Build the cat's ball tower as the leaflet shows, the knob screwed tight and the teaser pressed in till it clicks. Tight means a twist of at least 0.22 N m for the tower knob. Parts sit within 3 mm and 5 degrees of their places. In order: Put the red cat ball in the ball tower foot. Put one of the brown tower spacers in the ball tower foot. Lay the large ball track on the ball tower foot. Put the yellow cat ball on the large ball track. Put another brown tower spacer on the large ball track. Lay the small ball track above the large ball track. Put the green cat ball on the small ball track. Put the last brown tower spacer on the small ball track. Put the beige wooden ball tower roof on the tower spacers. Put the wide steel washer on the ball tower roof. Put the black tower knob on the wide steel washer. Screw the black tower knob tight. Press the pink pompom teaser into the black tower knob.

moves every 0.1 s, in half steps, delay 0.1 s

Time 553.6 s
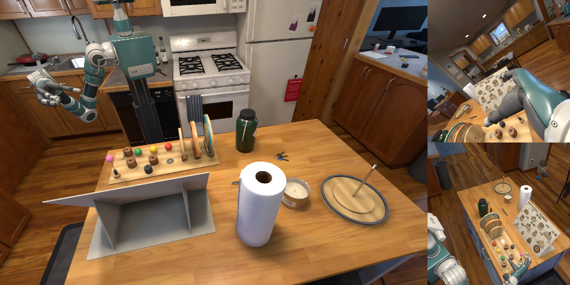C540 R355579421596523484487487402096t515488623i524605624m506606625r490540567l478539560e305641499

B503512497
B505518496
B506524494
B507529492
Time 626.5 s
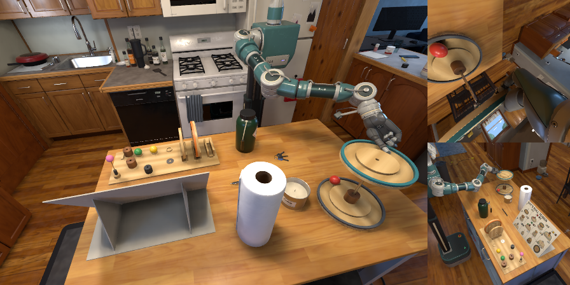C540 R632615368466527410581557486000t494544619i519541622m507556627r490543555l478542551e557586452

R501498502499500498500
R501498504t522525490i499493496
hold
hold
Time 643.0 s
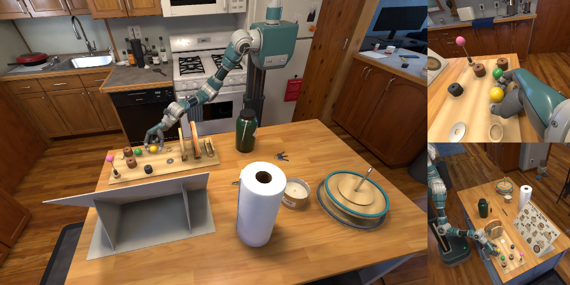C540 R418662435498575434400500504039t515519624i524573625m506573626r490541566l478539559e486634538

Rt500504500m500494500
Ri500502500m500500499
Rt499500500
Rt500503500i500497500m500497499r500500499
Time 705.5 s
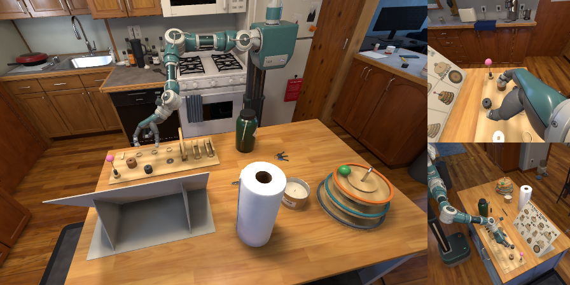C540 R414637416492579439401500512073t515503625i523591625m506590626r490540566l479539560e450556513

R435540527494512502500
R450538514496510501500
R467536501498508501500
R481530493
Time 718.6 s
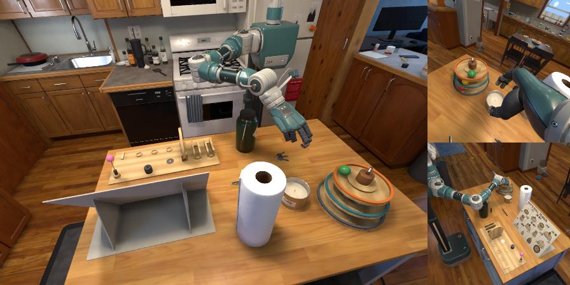C540 R562605381535594506540491409054t515512624i523581625m506581625r490540566l479539560e481571464

R399494555493462510500
R400496557490462509500
R400494557490464507500
R398494558490464507500
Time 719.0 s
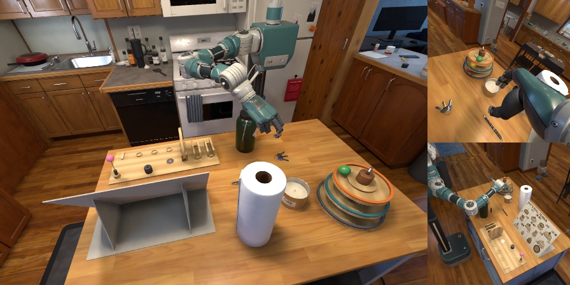C540 R541604392526596508563490423054t515512624i523581625m506581625r490540566l479539560e468571476

R398492558490462507500
R397492556489462505500
R397494556487462506500
R397494556487462506500
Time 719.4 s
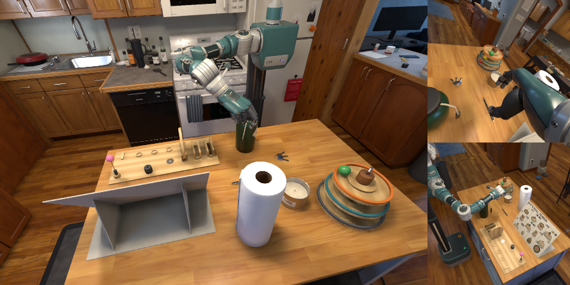C540 R519603404520598507581487443054t515512624i523581625m506581625r490540566l479539560e460570488

R397496556487462504500
R399498553486462502500
R398502551486462502500
R400508549486462502500
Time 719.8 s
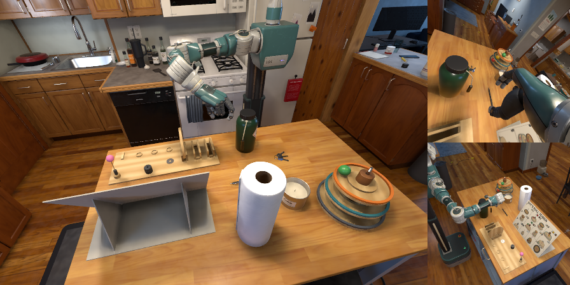C540 R498602415517599501593484468054t515512624i523581625m506581625r490540566l479539560e454567499

R400514549485462500500
R399522547485462500500
R401528547485462498500
R406536543485464498500
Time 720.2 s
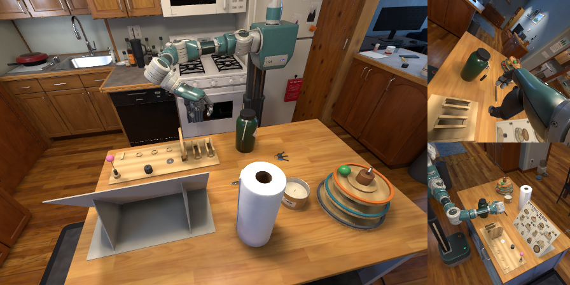C540 R477605424518598495598482495054t515512624i523581625m506581625r490540566l479539560e452565505

R413542539487468497500
R430546530489474499500
R448550521491480498500
R468550511496488499500
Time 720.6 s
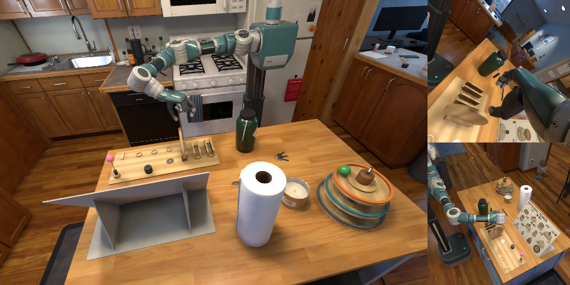C540 R460612431522597489596481519054t515512624i523581625m506581625r490540566l479539560e452566504

R485542504498492501500
R497524503
R501508504
hold
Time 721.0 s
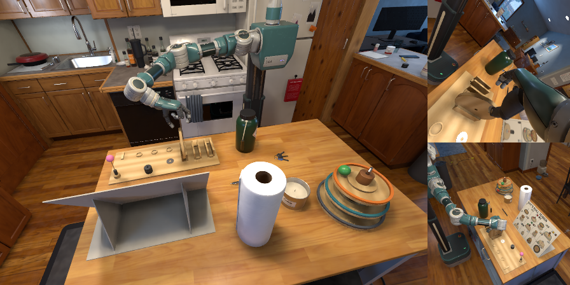C540 R455621432523597489594480526054t515512624i523581625m506581625r490540566l479539560e453568501

hold
R499512502t500503500i500497500m500497500
R496528501498502501500t500509500i500492500m500492500
R496540501t500512500i500488500m500488500
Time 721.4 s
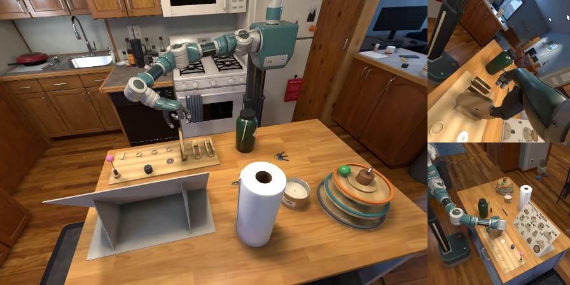C540 R455622432523597488595481526054t515512624i523581625m506581625r490540566l479539560e454569501

R494544502498502501500t500511500i500488500m500488500
R498540501t500510500i500488500m500488500
R500536500t500510500i500487500m500488500
R502526499t500510500i500491500m500490500
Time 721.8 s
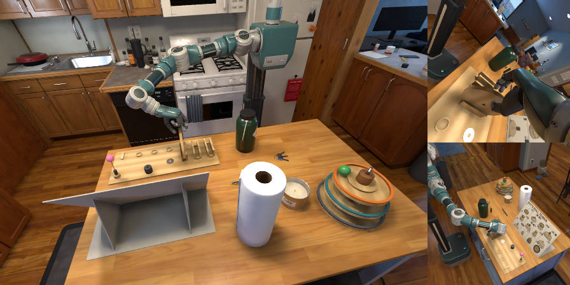C540 R453630431523597487595481525027t515525624i524567626m506567625r490540566l479539560e454571499

R502520501t500509500i500494500m500495500
Rt500504500i500497500m500497500
R503502503t500502499i500497499m500498499
Rt501509496i499494497m500494497r500500498l500501498
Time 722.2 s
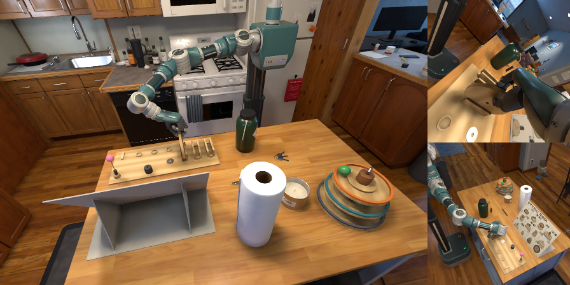C540 R453635431523597487595481525010t515534625i524559626m506559626r490540566l479539560e455573498

Rt501515495i498492497m500492496r500500497l501500497
Rt501514495m500493497l501501497
Rt502516495i499492498m499493497r500500497l501501497
Rt502516494i499492497r500500497
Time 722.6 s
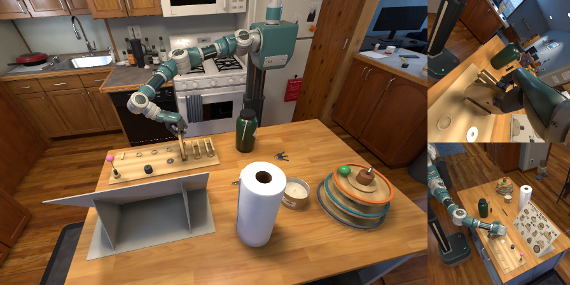C540 R453635431523597487595481525008t515535624i523557625m507557625r490540563l479539557e455574497

Rt502515495l500500498
Ri498493497r500500497l500500498
Rt501514495l500500498
Rr500501497l500501498
Rl500501498
Rl500501498
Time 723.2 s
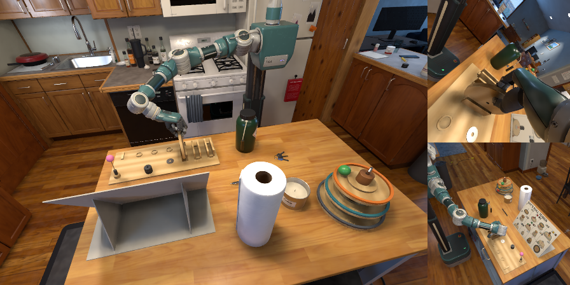C540 R453635431522597487595481525008t515535624i523557625m506557625r490541558l479541553e455573498

Rt502514495r499501498
hold
hold
Rr500502499
hold
R505496505
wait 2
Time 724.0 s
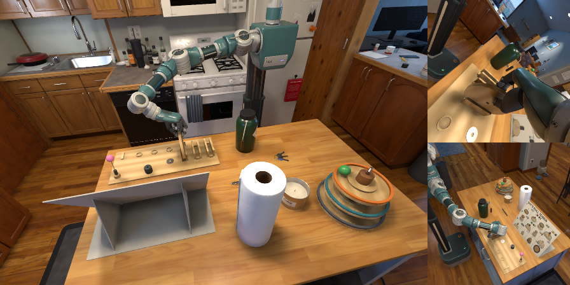C540 R453635431522597487595481525008t515535624i523557625m506557625r490543556l478541551e455573498

hold
R503484503
R503468503
R505452503
R511444501501500502500
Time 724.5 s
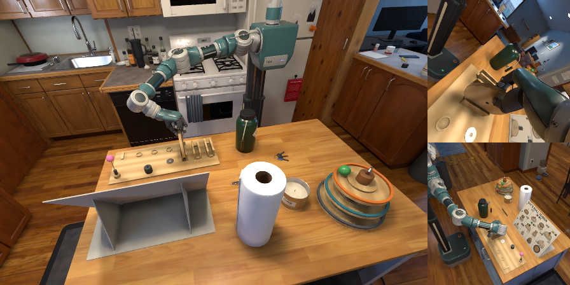C540 R453632431523597487595481525008t515535624i523557625m506557625r490543556l478541551e455572498

R528442496504498505500
R547448489505496509500
R573458478508494514500
R591464470509492518500
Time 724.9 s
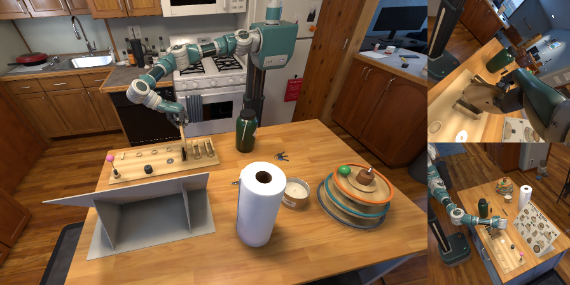C540 R460621429518598490595485526008t515535624i523557625m506557625r490543556l478541551e454569500

R606476464510488522500
R611484458509484524500e531514439
R614496454505482526500e539514431
R611502452501480527500
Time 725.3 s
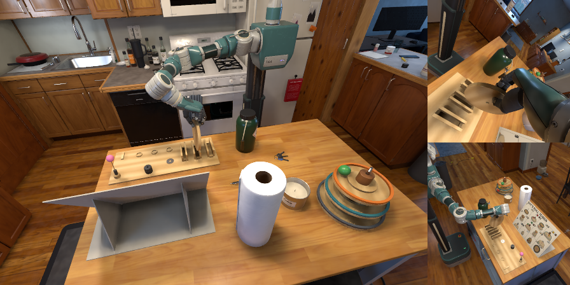C540 R477617422505600497594496533008t515535624i523557625m506557625r490543556l478541551e458571492

R608512449497478528500
R605518446491478527500
R604522440487478527500
R601522438482476526500
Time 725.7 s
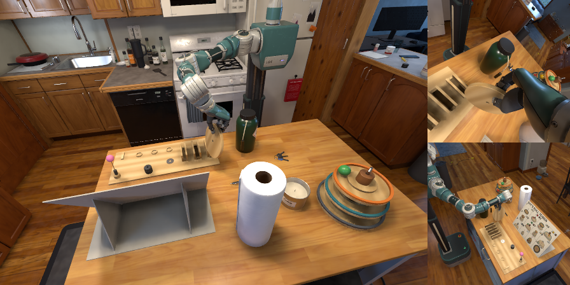C540 R501619409483598494586518548008t515535624i523557625m506557625r490543556l478541551e472575473

R599520439480476526500
R598518441478476525500e574500440
R594514444475478524500e572496446
R593508445475478524500t501515495e576496452
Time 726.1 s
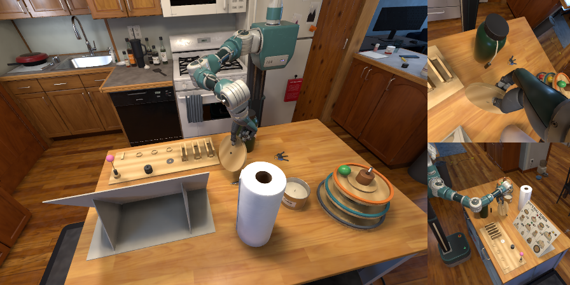C540 R520623395468592477571539558007t515535624i523557625m506557625r490543556l478541551e487576460

R594504449474478524500e577496456
R597498452473478522500
R596492456471478521500
R594486459471478521500
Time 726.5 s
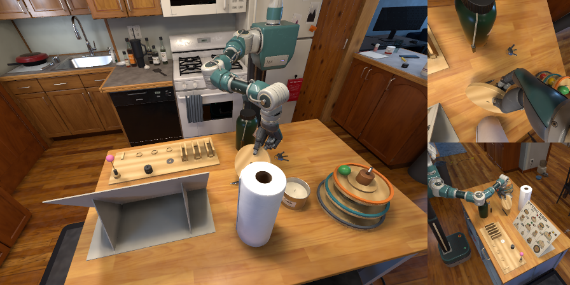C540 R537624384460581458556558559007t515534624i523557625m506557625r490543556l478541551e499575454

R596482465470478519500
R597476469470480519500
R597470475468480517500
R596466479468480519500
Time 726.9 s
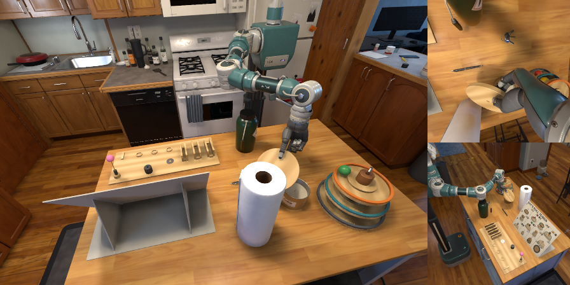C540 R556620375457565437538576552007t515534624i523557625m506557625r490543556l478541551e514573448

R596462486468478519500e566480490
R595460490468480519500e568476491
R596458496468480517500
R598460502469480515500
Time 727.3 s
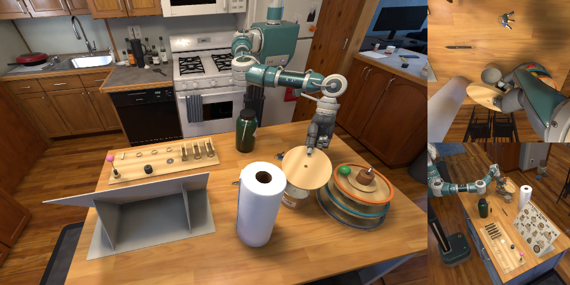C540 R575612370460543419520590538007t515534624i523557625m506556625r490543556l478541551e527569446

R601464505468478513500
R602470507466478514500
R602480509468478513500
R598492510470478511500
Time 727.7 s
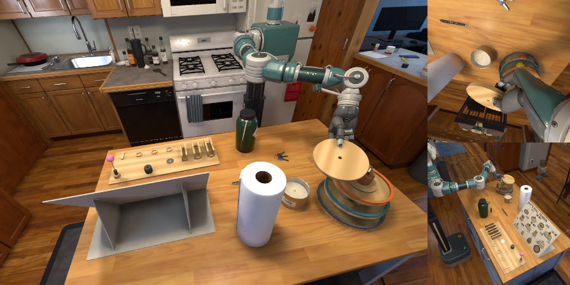C540 R596603369470519407506598518007t515534624i523557625m506556625r490543556l478541551e541566446

R590510508474480509500
R577524507477482508500
R558532507483486505500
R539538506488490503500
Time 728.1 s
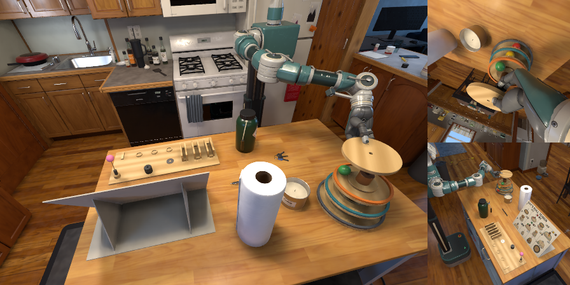C540 R615604370483500402498600500007t515534624i523557625m506556625r490543556l478541551e553569448

R521538502494494502500
R511530501e517532508
R502518501
hold
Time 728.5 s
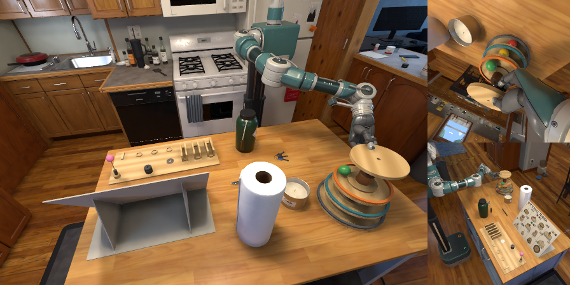C540 R621611370488494401496600495007t515534624i523557625m506556625r490543556l478541551e558574450

R501498504498498501500
hold
Rt500515495
hold
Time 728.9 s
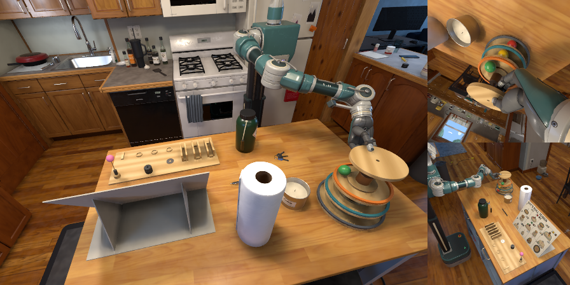C540 R621612370488494401496600494007t515534624i523557625m506556625r490543556l478541551e558576450

hold
R499498502
R497498503
hold
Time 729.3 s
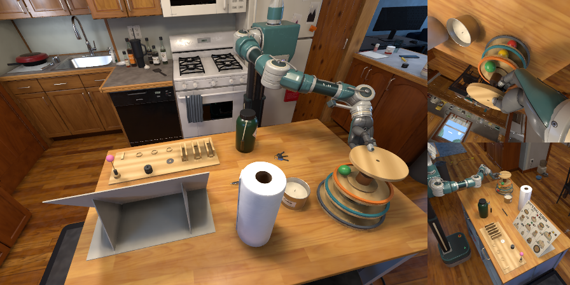C540 R621612370489494401496600494007t515534624i523556625m506556625r490543556l478541551e557576450

R499498502
hold
hold
R501504502
R499510502
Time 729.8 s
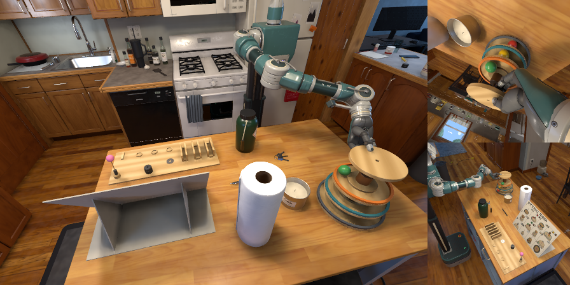C540 R621612370489494401496600494007t515534624i523556625m506556625r490543556l478541551e557576450

R499516502
R497516503
R499516504
R499514504
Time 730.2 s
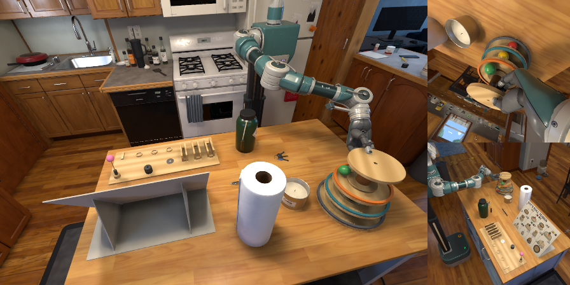C540 R620615370489494401496600494007t515534624i523556625m506556625r490543556l478541551e557578450

R501512502
R501510502e505516505
R501508502e505522505
R499508504e503518503
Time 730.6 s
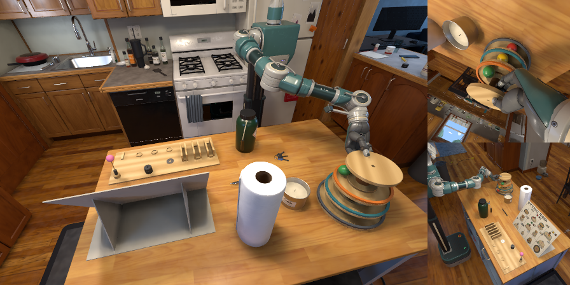C540 R620617370489494401496600494007t515534624i523556625m506556625r490543556l478541551e558579451

Re505512503
hold
hold
R501500504
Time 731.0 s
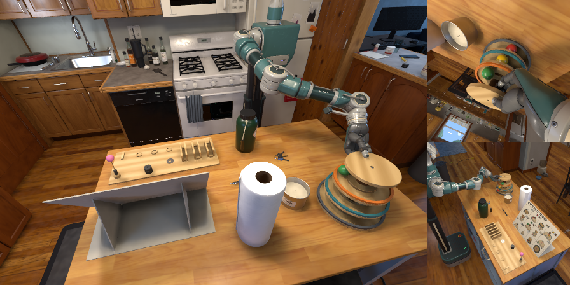C540 R620619370488494401496600494007t515534624i523556625m506556625r490543556l478541551e557582451

Rm500495498
hold
R501500502502500499500
R501504502508500500500
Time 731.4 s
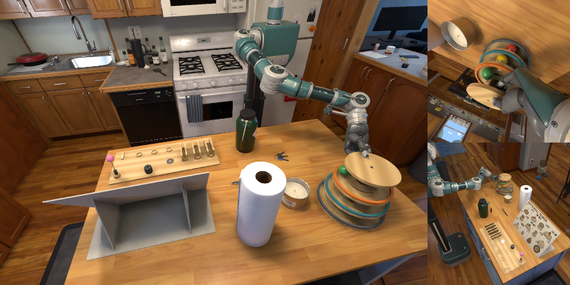C540 R620619370489494401496600494008t514534624i523556625m506557625r490543556l478541551e557582451

R501506504512500499500
R503508503516500498500
R503510503516500500500
R503510503516500498500
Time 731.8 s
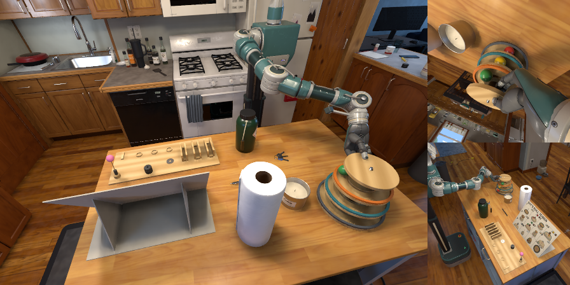C540 R620621370488502401497600502008t514534624i523556625m506557625r490543556l478541551e558582451

R501506504512500499500
hold
hold
hold
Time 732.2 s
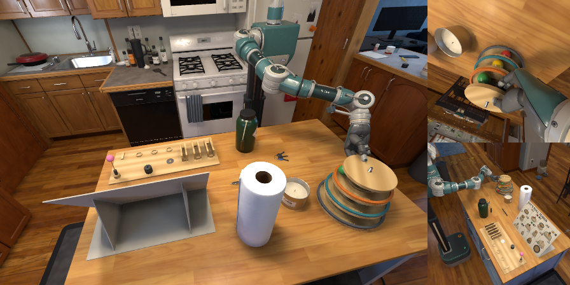C540 R620623370488511401498599511008t514535624i523557625m506557625r490543556l478541551e559582452

R501500502502500499500t501508498i500497499m500497499
R501498502t501500500i500499500m500499500
R501498502504500499500t500499500i500501500m500501500
R499496502504500501500t500498500i500501500m500502500
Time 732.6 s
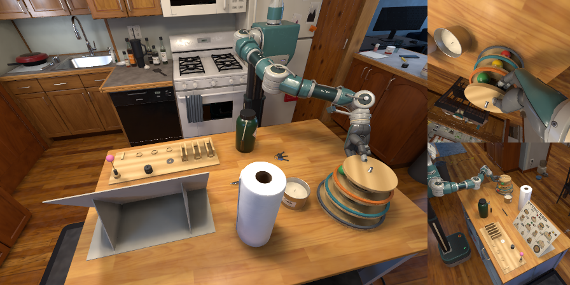C540 R621623370489512401498599512009t515533624i523558625m506557625r490543556l478541551e559581452

R499496502506500500500t499498500i500502500m500503500
R501496504506500500500t500497500i500503500m500503500
R501496510504500499500t500494500i500509500m500508500r500498504l500499502
R501496518504500499500i500510500l500498505
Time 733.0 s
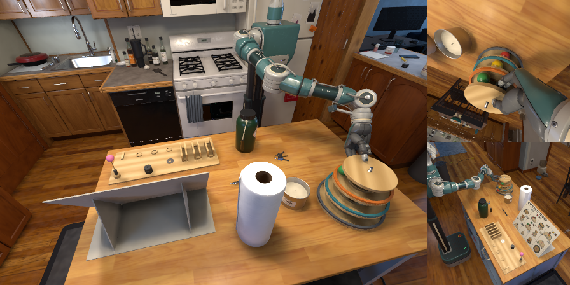C540 R621622370489516402498599517018t514530624i523562625m506562625r490543556l478541552e559581452

R502494529i500507500r500498507
R504494538i500502500r500500504
R504492545i500499500r500500504l501500502
R505490546r500500502l501500502
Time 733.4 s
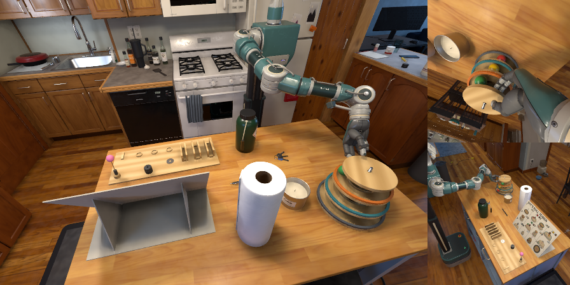C540 R621622376489518402498598518027t515526624i523569625m506567625r490541562l478539556e557581451

R504488543r500500502
R504488536r500500502l500500502
R502492520
Rr500499501
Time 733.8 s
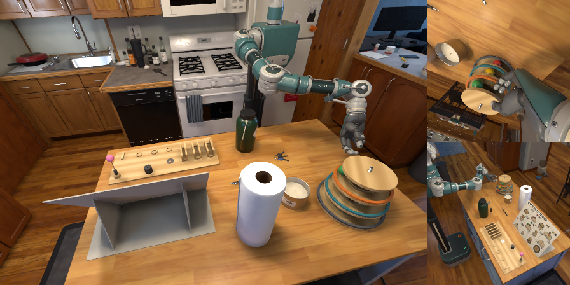C540 R622620383489518402498598518027t515526624i523568625m506567625r490541565l479539558e554581450

Rr500499501
hold
hold
Rt500496501i500505501m500497498
Rt500485502i498518502m499484486
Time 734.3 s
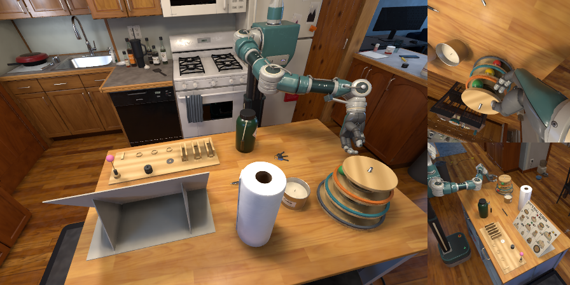C540 R622620383488518402498598518027t515526624i523568625m506567625r490540566l478539559e554581450

Rt500472501i495529501m499478469
Rt500467498i495531498m500481458
Rt501475497i494521496m501492465
Ri496510497m501498482
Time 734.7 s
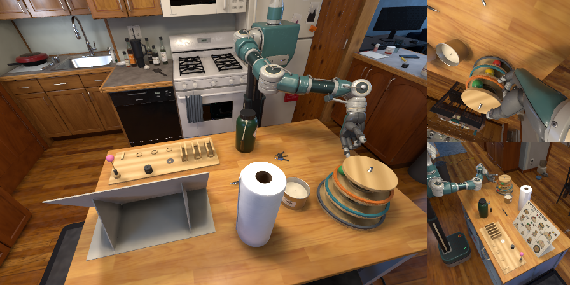C540 R622620383488518402498598518065t515493624i518602625m505543583r490540566l478539559e554581450

Rm501499494
Rm500500496
R497498503502502499500t500502501i499497501
R476492505505514496500t500508501i500491501
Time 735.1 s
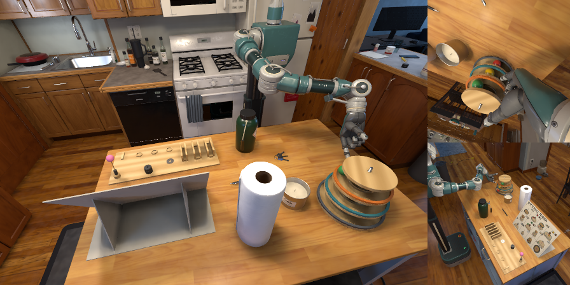C540 R622620383488518402498598518072t515488623i516605624m506543575r490540566l478539559e554581450

R450486506510526491500t500511501i500488501
R424480505515540486500t500513501i500488500
R409478503515548481500i500488491
R400476499514554477500t500505499i500487484
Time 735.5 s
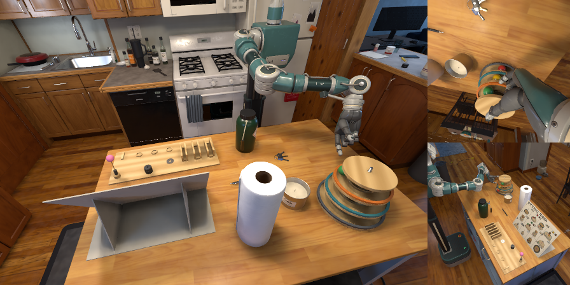C540 R610617384470527408511596525052t515501626i515591625m506544574r490540566l478539559e550580449

R396476498514558475500t500501497i501489483
R395478496512560476500t500505493i500497492e442492493
R395480496509558474500t500510487i500498497
R397482496507558473500t500511484
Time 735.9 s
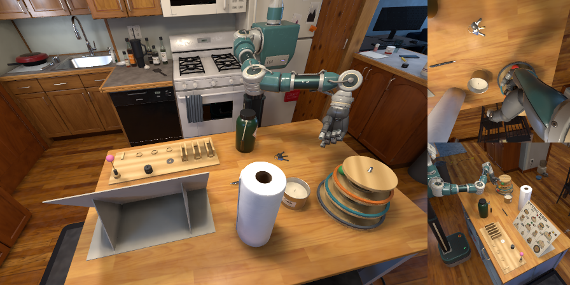C540 R584613384441544432541589522038t516509619i516579609m506544574r490540566l478539559e534579447

R399486495506558471500t500508493i500497498
R399490495505558472500t500503505i501493498m500500498r500500498l501500499
R399492497503556472500t500498501i500500499m500500501r499500500l500500501
R398492498497556476500t499499498i500499500m500500501r499500500
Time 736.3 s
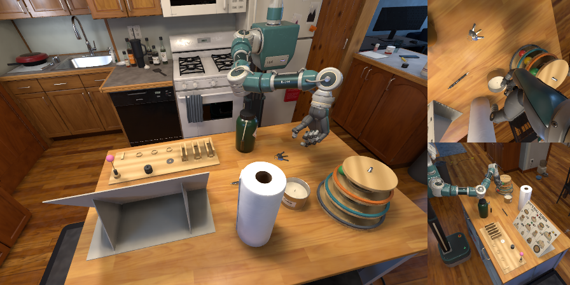C540 R565612384431558457562578506028t516516615i517574607m506544573r490540565l479539559e523581448

R396494498494556477500t499505494i500498500m500500499r500500499l500500499
R389494498490558480500t500501495i500502501m501500500r501500500l501500500
R386496501489558484500t500500499i500501500
R385500505486558487500t501498497i500504500m500500501r500500501
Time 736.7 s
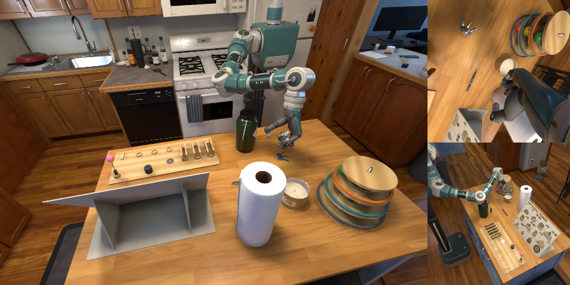C540 R543612384429569483571567476027t515518609i516575607m506544573r490540565l479539559e508583452

R387504511486556487500e422506539
R386508517486558485500e419508546
R386512524485558483500e420508549
R390520531485560483500
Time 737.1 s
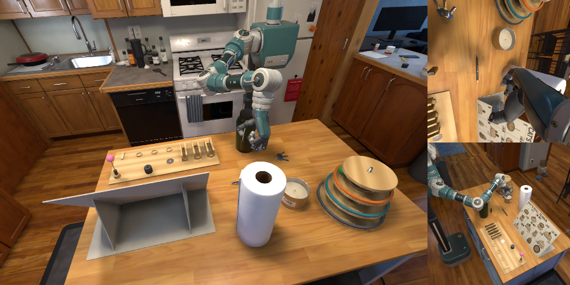C540 R519614387434575504560555442029t516516607i517577607m506544574r490540566l479539559e492585459

R396522536484560482500
R401528540484558480500
R402532544484558480500
R404538542482558480500
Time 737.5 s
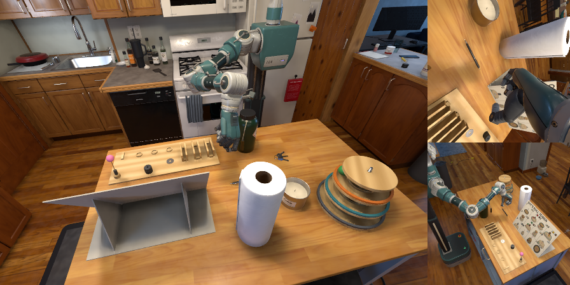C540 R496621396453586521533538414029t516516607i517577607m506544574r490540566l479539559e472587477

R403540540480556481500
R401544534476554482500
R401544532472554483500
R401548532471552485500
